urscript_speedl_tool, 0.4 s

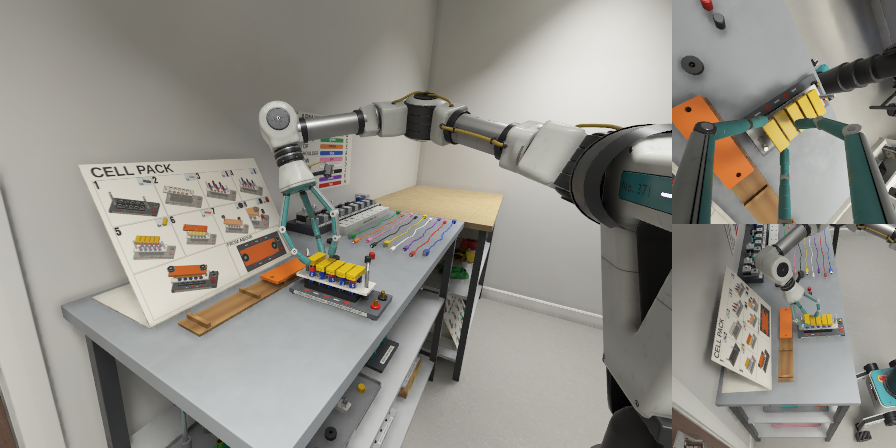R -21 237 607, 35 91 -21, -3 -21 -98, 50, tips 0 -34 199, 21 12 197, -29 18 199. Base. Camera 325, 1 27 96, 100 -5 0

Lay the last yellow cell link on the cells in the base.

speedl(in_tool([-0.003, -0.002, 0.015, 0.00, 0.00, 0.00]), a=5)
rq_move(205)
set_thumb([0.000, 0.000, 0.000])
set_index([0.000, 0.000, 0.000])
set_middle([0.000, 0.000, 0.000])
set_base([0.000, 0.000, 0.000])
